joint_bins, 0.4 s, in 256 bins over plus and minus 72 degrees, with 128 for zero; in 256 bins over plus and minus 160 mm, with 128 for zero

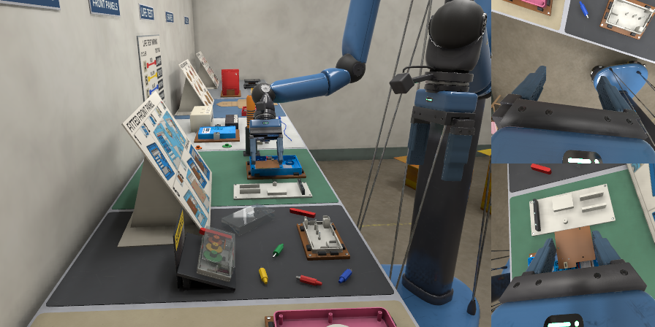R joints 9 2 83 41 -75 99, 502 -139 863, 29 60 -75, 90 -43 0, 68. L joints 25 15 102 0 -110 135, 493 404 1006, 11 5 -99, -34 -94 -8, 94. Torso joints 795. Base. Camera 1050 814 1227, -42 -85 -32, -89 45 -2

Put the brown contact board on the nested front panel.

138 120 132 129 124 118 175 128 128 128 128 128 128 255 128 128 128 128
